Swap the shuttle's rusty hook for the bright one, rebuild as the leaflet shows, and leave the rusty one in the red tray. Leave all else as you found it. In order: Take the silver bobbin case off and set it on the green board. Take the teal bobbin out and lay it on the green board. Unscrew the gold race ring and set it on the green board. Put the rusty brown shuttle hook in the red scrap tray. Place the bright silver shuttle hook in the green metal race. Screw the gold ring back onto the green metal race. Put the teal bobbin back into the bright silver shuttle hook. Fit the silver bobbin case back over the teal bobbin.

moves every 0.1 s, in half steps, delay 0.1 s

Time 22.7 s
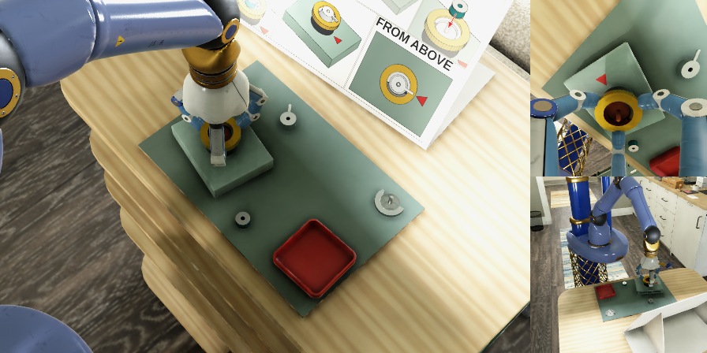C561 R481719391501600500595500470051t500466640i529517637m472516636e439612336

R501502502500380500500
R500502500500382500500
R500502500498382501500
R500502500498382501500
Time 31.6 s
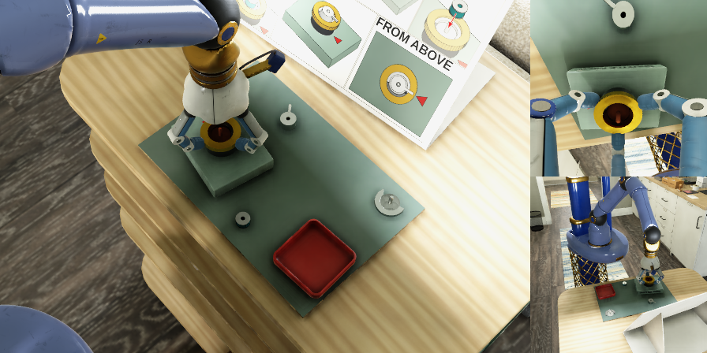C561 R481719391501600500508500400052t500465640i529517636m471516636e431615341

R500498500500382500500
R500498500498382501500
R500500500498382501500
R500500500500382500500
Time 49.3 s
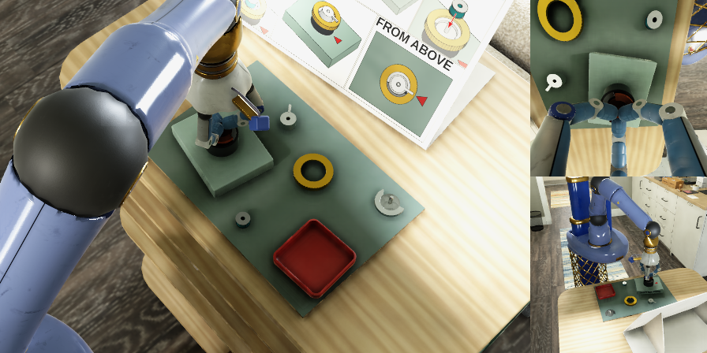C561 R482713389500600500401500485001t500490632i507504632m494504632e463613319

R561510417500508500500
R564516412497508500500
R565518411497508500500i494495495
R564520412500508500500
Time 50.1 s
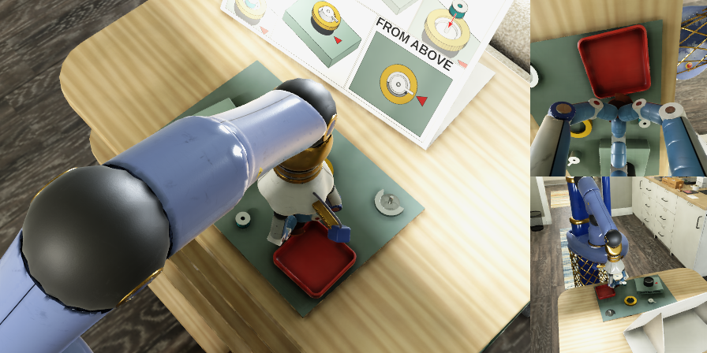C561 R508719355500600501400500496000t500490632i507504632m494503632e469610300

R526508463500504500500
R513504481500504500500
hold
R500500500499500498500
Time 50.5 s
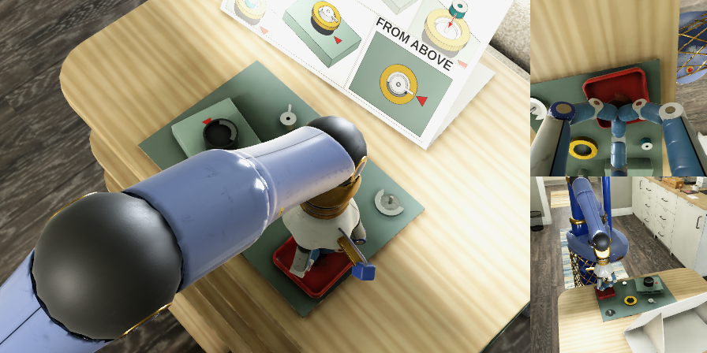C561 R514721346500600501400500500000t500490632i507504632m494504632e470611296

hold
R500502500
R500514500500502500500
R499528498
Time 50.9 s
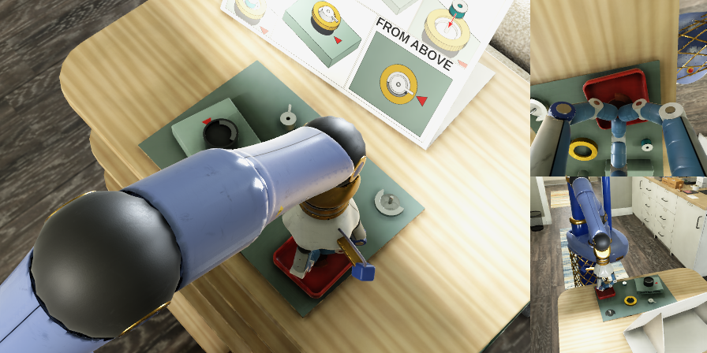C561 R514721346501600500400501499000t500490632i507504632m494504632e470611296

R499530498
R499522498
R500512500
hold
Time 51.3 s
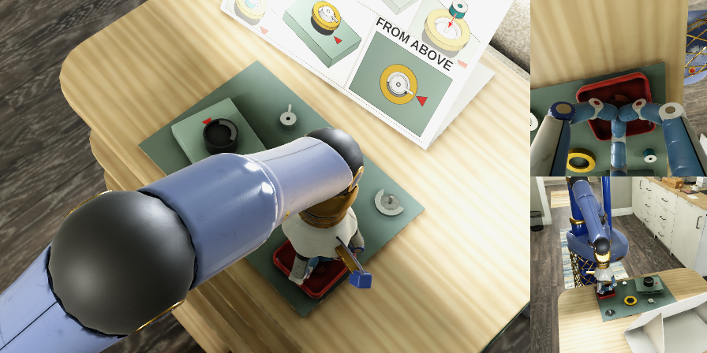C561 R514727346500600500400500500000t500490632i507504632m494504632e473613298

hold
R500500500500496500500t500504498i495496496m504498498
R500500500500492500500t500501499i498499499m501499499
R500500500500492500500t500499500i501500500m499500500
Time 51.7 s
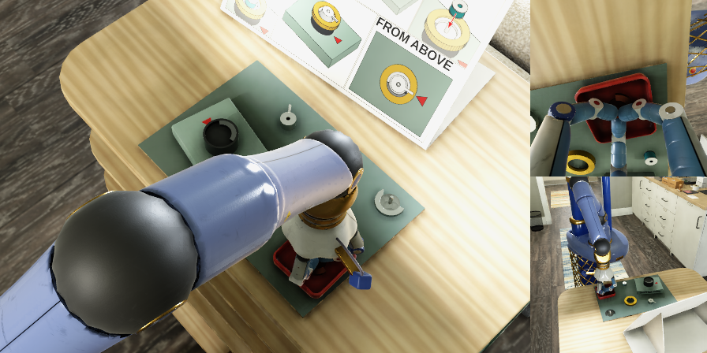C561 R514727346500600500400500498001t500490632i507504632m494504632e473613298

Ri501501500m499501500
R500496500t500498500i502501500m498501500
R500492500t500497500i502501500m498501500
R500478500t500494500i506503500m494504500
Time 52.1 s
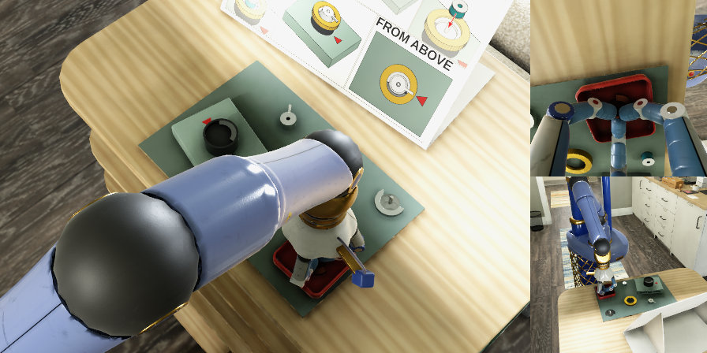C561 R514727346500600500400500496005t500488632i508506632m492505632e473613297

R504464505t500494500i507503500m493504500
R527468522500502500500t500496500i506503500
R555478545500504500500
R578492562
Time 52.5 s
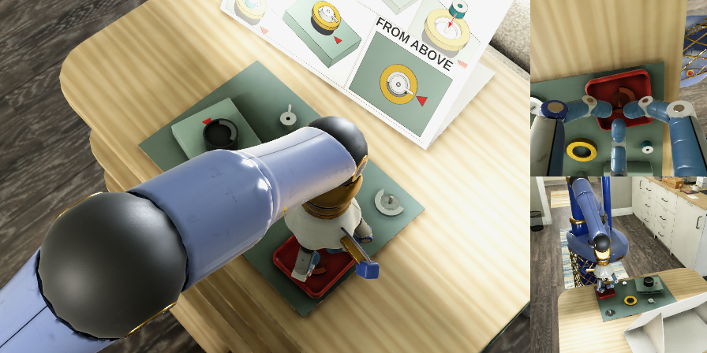C561 R517721349501600500400501497018t500482632i515508632m486508632e474614299

R586500568500504500500
R585506566500506500500
R574508560
R557508546500504497500
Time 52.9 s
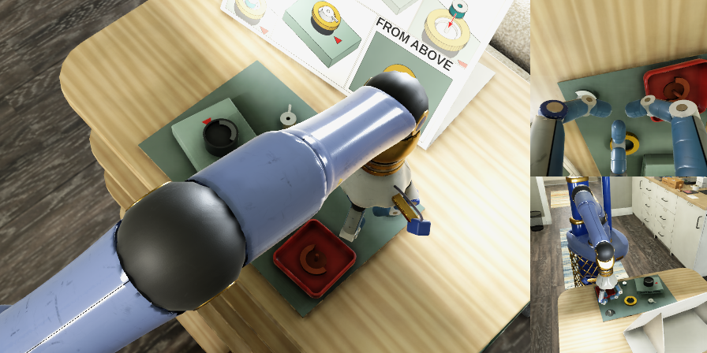C561 R534721363499600500400499500020t500482632i515509632m485509632e484630310

R539506529
R520502514
hold
hold
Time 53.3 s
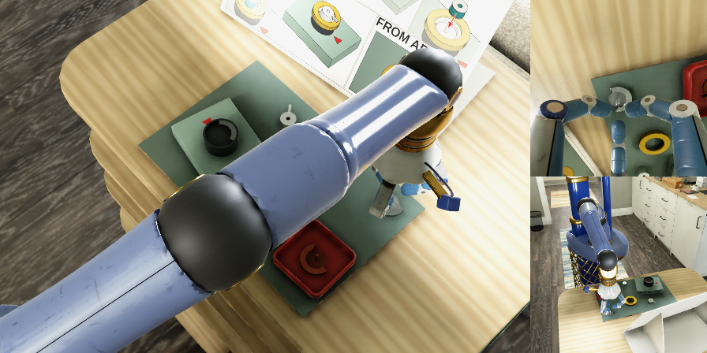C561 R541722369500600499400500501020t500482632i515509632m485509632e486636314

R500500500
R500504500t500503500i498499500m502499500
R500518500t500505500i496498500m504498500
R499530498t500505500
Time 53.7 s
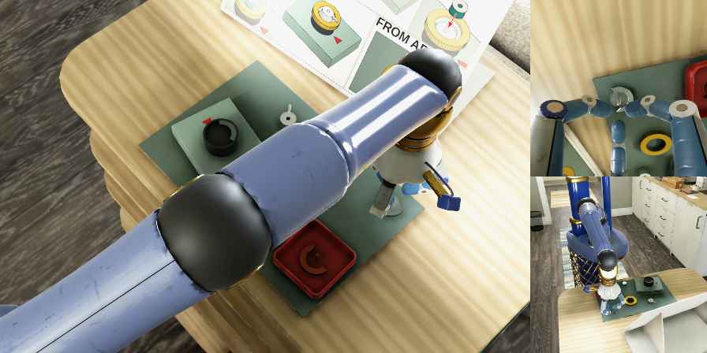C561 R541722369500600500400500501018t500483632i515509632m486508632e486636314

R499528498t500504500i496498500m504498500
R500518500t500504500i496497500m504498500
R500508500t500504500i496497500m504498500
Rt500504500i496497500m504498500
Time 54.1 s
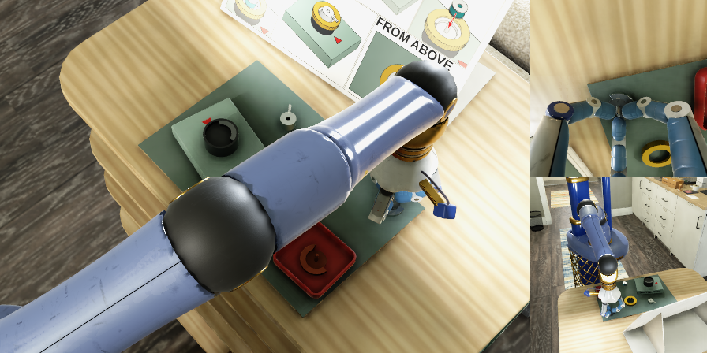C561 R541727368500600500400500501009t500488632i511506632m490506632e487638314

R500500500t500504500i496498500m504497500
Rt500499500i500501500m504497500
Rt500502498i497498497m502499498
Rt500505496i493496494m505497495
R500496500t500506496i492495494m506496494
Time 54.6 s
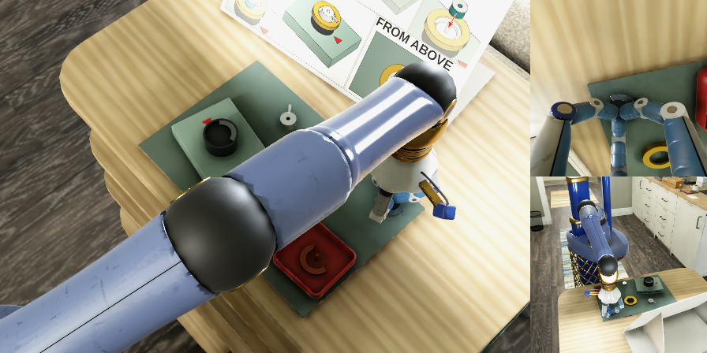C561 R541728369500600500400500501002t500490632i509505633m494504633e487638314

R500488500
R500476500
R496468501500502500500
R470462511500504500500
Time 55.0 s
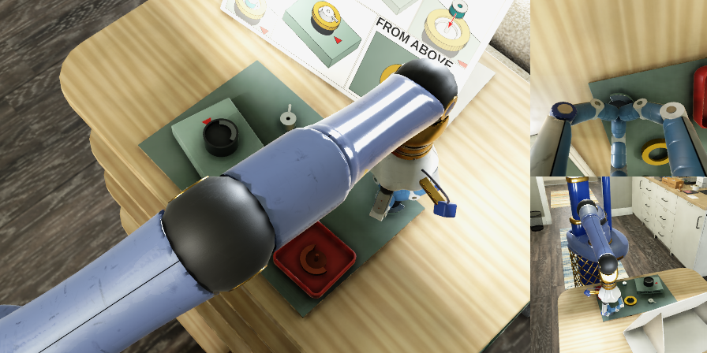C561 R541724369501600500400501502001t500491632i508505632m494504632e486636314

R436462524500504500500
R408466535500506500500e463444498
R392472541501508502500t500506496i493494494m507496495e457446503
R387478544500508503500i492494493m508496494e451450511
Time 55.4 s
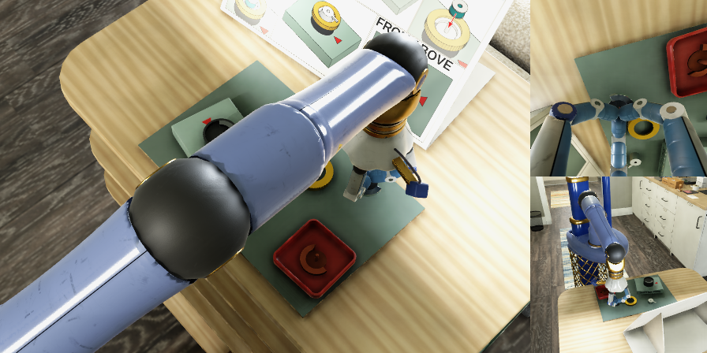C561 R529718373501600500400501505001t500491632i508505632m494504631e481628313

R382480545498508501500t500507495i491493492m508495493e451456517
R382484545498508501500e452462518
R382488545500508503500
R391492543501508502500
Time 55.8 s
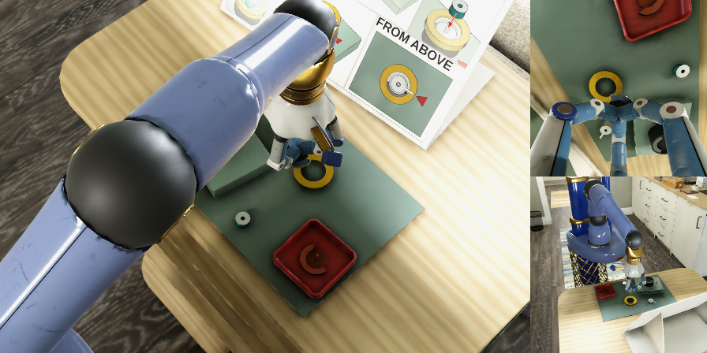C561 R505714382501600500401501511000t500491632i508504632m494504631e470618316

R401496539500508500500
R424502529498506501500
R449508518500504503500
R475506508t500505497i494495495m505497496
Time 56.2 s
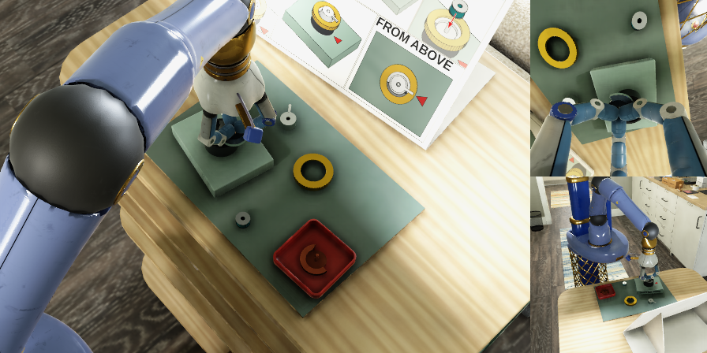C561 R483713390501600500401501517000t500491632i508504632m494504631e461613321

hold
hold
hold
hold
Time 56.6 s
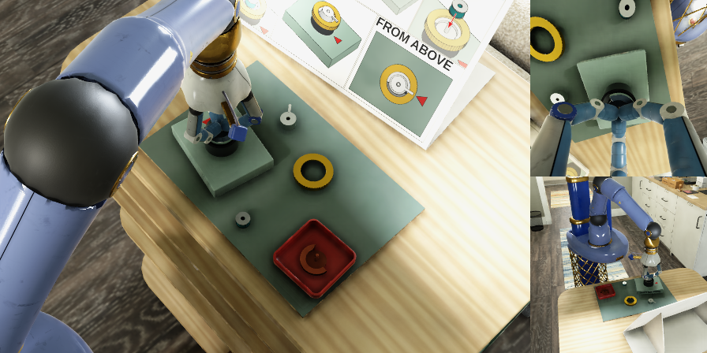C561 R481714391500600500401500517000t500491632i508504632m494504631e461613322

R500504503
R500510503
R500512503
R500512500
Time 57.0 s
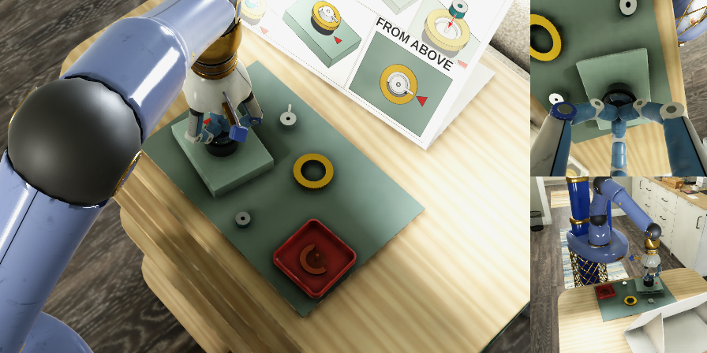C561 R481716392500600500401500517000t500491632i508504632m494504631e461614322

R497508500500502500500
R496504498499504498500i493494495m506497496
R497504497500498500500t500506496i492494494m507497495
R500504494500492500500i491493493m508496494
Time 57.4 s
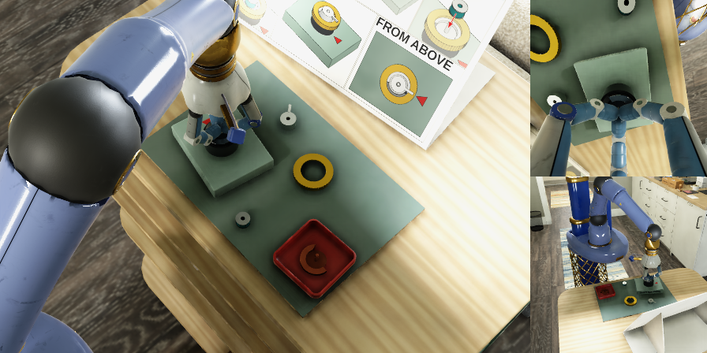C561 R481717391500600500402500518001t500491632i508504632m494504631e461614323

R504502499t500507495
R505502503500502500500t500506496i492494494m507496495
R503502503t500505497i494495495m505497496
R498500501
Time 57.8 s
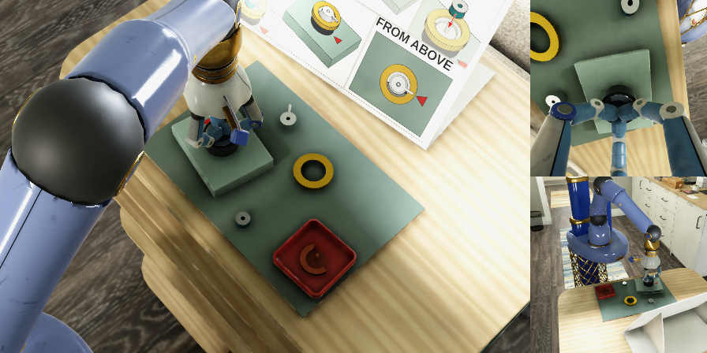C561 R481717391500600500401500516000t500491632i508504632m494504631e462615323

Rt500506496i493494494m506496495
R500500500
hold
hold
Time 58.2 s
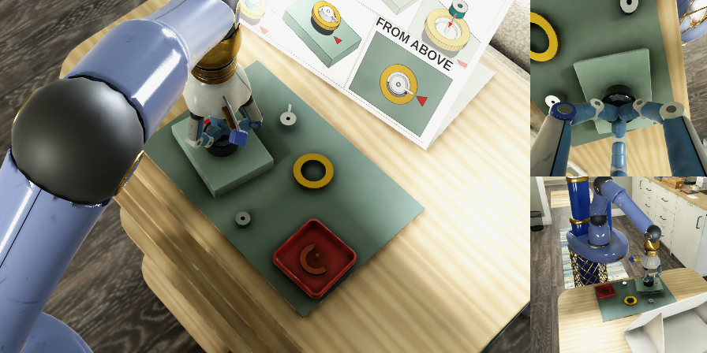C561 R481717392500600501401500517000t500491632i508504632m494504631e461615323

R500500500t500504498i495496497m504498498
R500502500t500501499i498499499m501499499
Rt500499500i501500500m499500500
Rt500499500i501501500m499501500
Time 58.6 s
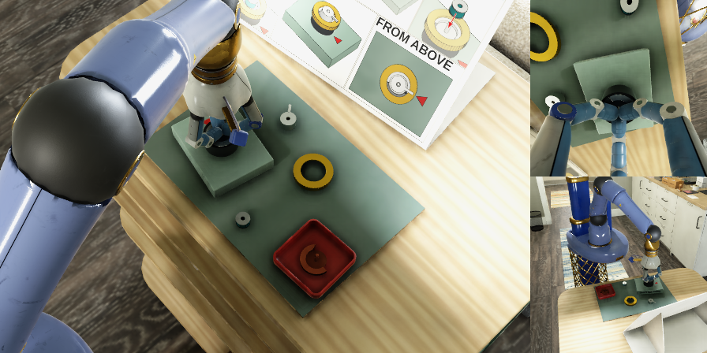C561 R481717392500600501401500517004t500490632i509505632m493504632e462615323

R500500500t500498500i502501500m498501500
R500498500t500497500i502501500m498501500
R500494500t500494500i505503500m494503500
R500486500t500489501i509505500m489506501
R499474498t500485502i513508500m485508501
R506468498t500483502i516509502m483510503
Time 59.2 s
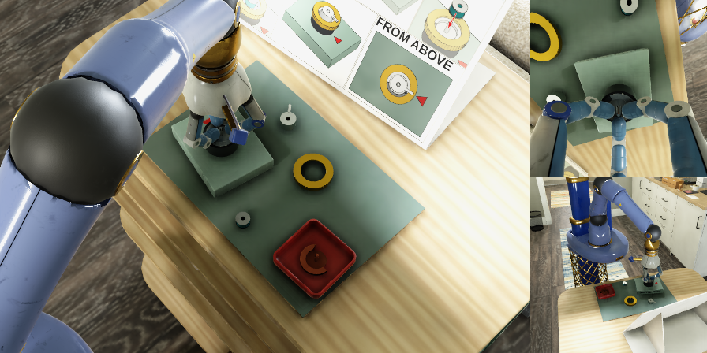C561 R481715392500600501401500517019t500481633i515508632m486508632e461614322

R535478488t500484506i517510508m483510508
R568498477500502500500t500484512i516510514m483510514
R593518469
R604530467500502500500
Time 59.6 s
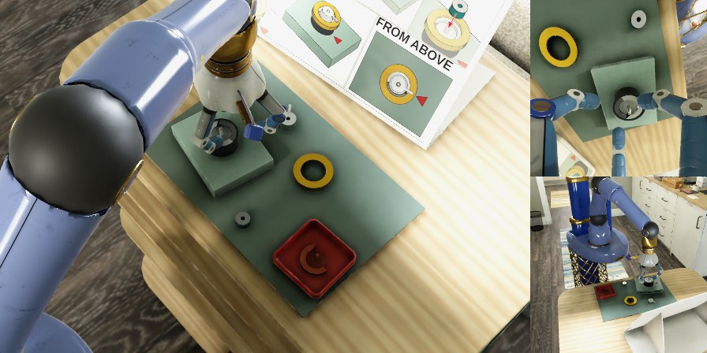C561 R488712389500600501401500517058t500463639i532519640m468519640e463614320

R603536468500504500500t500498502
R591538470
R565534477
R541528486t500499500
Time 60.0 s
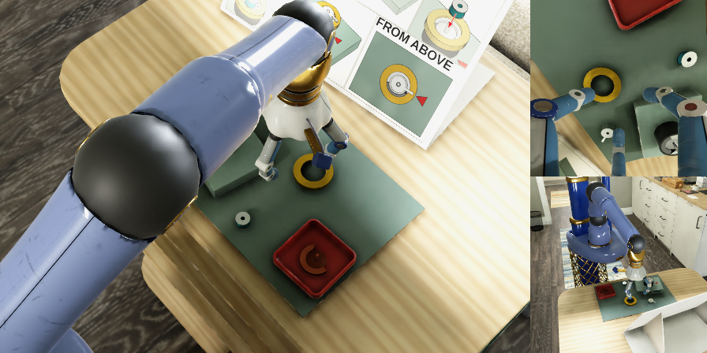C561 R509719383500600500402500519072t500457646i538522647m461522647e473622318

R519516494
R506506498499502498500
hold
hold
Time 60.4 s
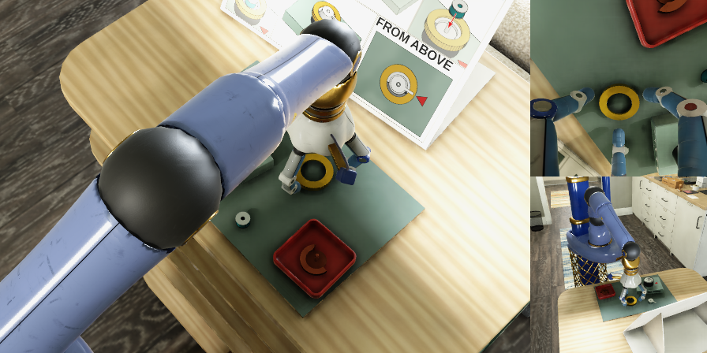C561 R515723381500600500402500520072t500457646i538522647m461522647e476625319

R498512501t500503497i498498497m502499497
R498522501t500505494i496497494m504497494
R498524501m504497494
R499516498t500504494i497498494m504498494
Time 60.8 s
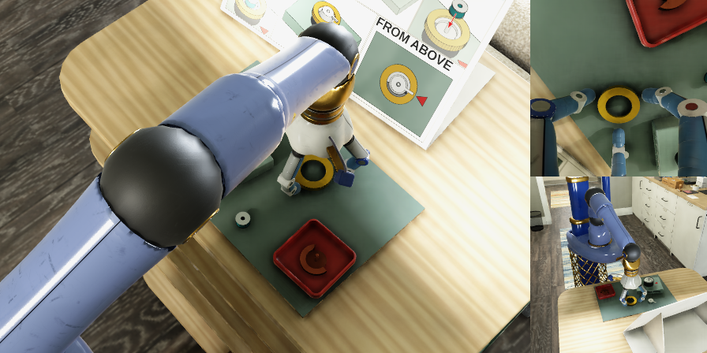C561 R515726381500600500402500520066t500459644i535520644m464521644e476626319

R499512498t500504494i496498494m504498494
R500508500i496498494m504498494
R500506500i496498494m504498494
R500504500t500499503i496498496m504497496
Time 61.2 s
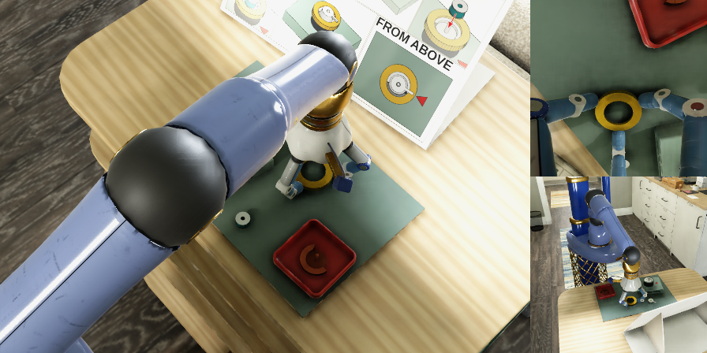C561 R515729381500600500402500520054t500464636i530517636m470518636e477627320

Rt500500504i498499500m503498500
R498502501t500503504i496498501m504497501
R498502501t500503501m503498501
R498502501t500505497i494497496m506497496
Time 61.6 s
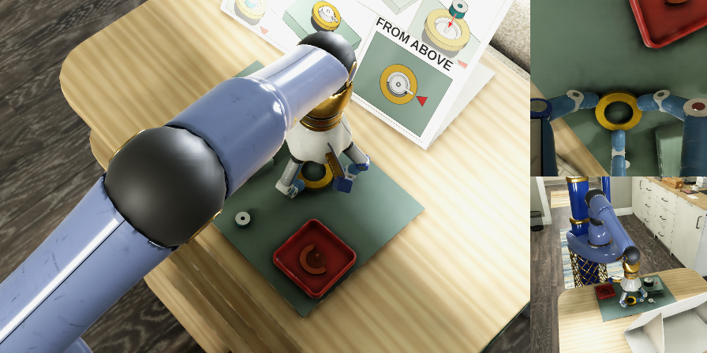C561 R515728381501600500402501520052t500464639i528516635m471516635e477627320

R498502501t500505497
R498498501
R500494500i494497497m507497496
R500492500t500505498i493496497m508496496
